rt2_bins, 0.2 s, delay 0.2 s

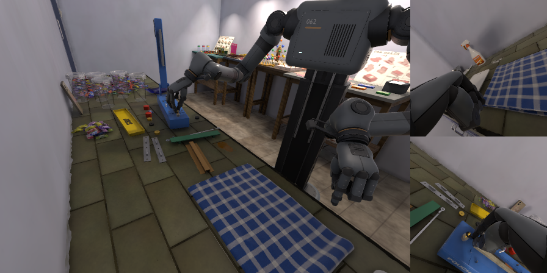R 543 -401 84, 6 -4 -100, 91 -41 7, 0, tips 16 40 124, 24 55 125, 6 54 124, -13 40 61. L 599 253 71, 30 15 -94, -85 -40 -34, 0, tips 24 -44 81, 24 -47 124, 6 -44 75, -13 -41 67. Base. Camera 1031 228 395, -64 -59 -50, -69 72 4

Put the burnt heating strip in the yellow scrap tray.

0 128 127 133 124 129 128 254 128 128 128 128 128 128 128 128 128 128 129 127 128 128 128 128 128 128 255 128 128 128 128 128 128 128 128 128 128 128 128 128 128 128
